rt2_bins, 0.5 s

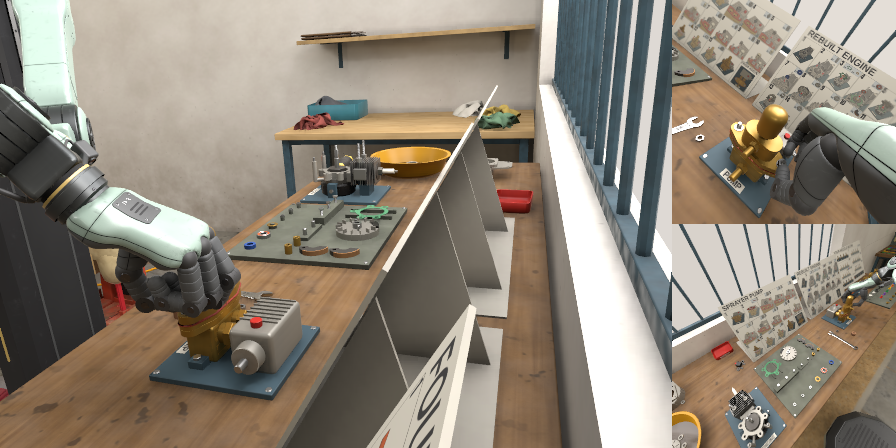R 589 -413 83, 0 14 -99, 98 21 3, 7, tips 22 38 128, 24 76 131, 8 52 89, -14 48 80. Base. Camera 936 -872 363, -32 89 -32, 95 31 -7

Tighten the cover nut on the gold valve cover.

0 128 128 128 128 128 128 251 128 127 128 129 121 128 128 128 128 128 128 128 128 128 128
